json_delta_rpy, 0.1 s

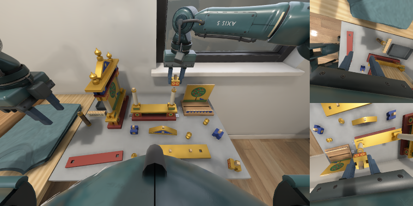R 497 -88 237, 1 1 -100, -1 100 1, 35. L 317 328 231, 0 0 -100, 100 1 0, 48. Base. Head 0 46. Camera 110 0 493, 70 0 -72, 0 -100 0

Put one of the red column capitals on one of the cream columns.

{"right": {"position": {"x": -2.1, "y": 0.1, "z": -0.3}, "rotation": {"roll": -0.5, "pitch": 0.0, "yaw": 0.0}, "grip": 0.23}}
